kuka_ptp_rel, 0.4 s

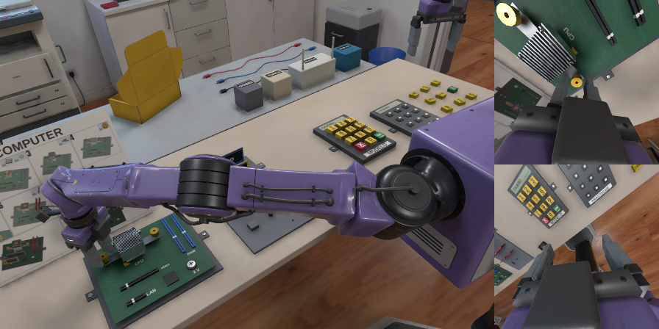R joints 155 49 52 107 91 118 -151, 421 -230 319, 0 0 -100, -39 -92 0, 94. L joints 119 61 13 42 -16 -85 -148, 457 709 47, 0 0 -100, -70 71 0, 32. Torso joints 708. Base. Camera -205 612 718, 72 -32 -62, -46 -88 -8

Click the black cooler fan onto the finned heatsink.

R: PTP_REL {A1 0.03, A2 -0.05, A3 0.01, A4 -0.07, A5 0.01, A6 0.06, A7 -0.06}
L: PTP_REL {A1 22.20, A2 3.71, A3 -7.80, A4 17.97, A5 -12.10, A6 -1.14, A7 14.99}
